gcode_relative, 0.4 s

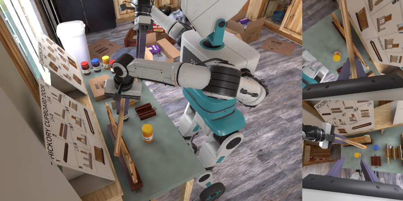R 359 -99 1232, 29 40 -87, -13 -89 -45, 64. L 500 30 1089, 11 -21 -97, 91 -38 18, 19. Base. Camera 594 627 1705, -26 -68 -69, -92 39 -4

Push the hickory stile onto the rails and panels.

T2 G91 G1 X27.9 Y2.8 Z-10.5 A8.0 B5.2 C18.2 S8.6
